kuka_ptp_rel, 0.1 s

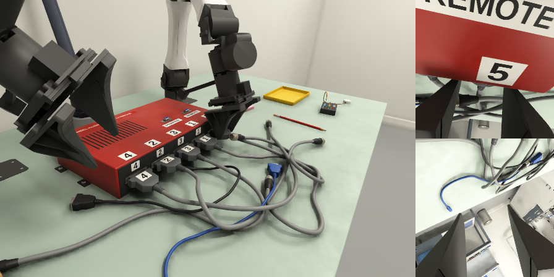R joints 1 -13 117 39 61 1, 370 -212 154, 51 50 -70, -29 87 40, 55. L joints 29 7 116 39 100 27, 353 151 40, 35 1 -94, 0 100 1, 52. Camera 665 -405 334, -49 75 -44, 82 56 5

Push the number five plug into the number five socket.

L: PTP_REL {A1 0.00, A2 -0.08, A3 -0.71, A4 1.37, A5 0.00, A6 -0.22}
L: GRIP(55.0)
